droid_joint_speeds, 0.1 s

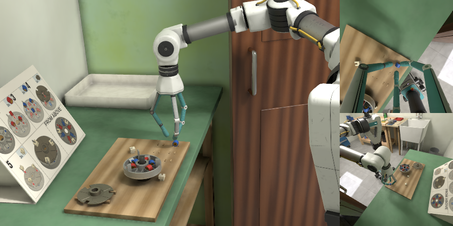R joints 111 38 -118 75 -73 76 10, 640 -205 57, 0 0 -100, -92 -38 0, 25, tips 0 -19 200, 16 9 200, -16 10 200. Torso joints 286. Base. Camera -205 873 722, 57 -72 -40, -80 -60 -6

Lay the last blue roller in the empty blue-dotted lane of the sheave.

[-0.14, -0.02, -0.03, -0.02, -0.04, -0.14, 0.08, 0.86, 0.000, 0.000, 0.000, 0.000, 0.000, 0.000, 0.000, 0.000, 0.000, 0.000, 0.000, 0.000, 0.00]
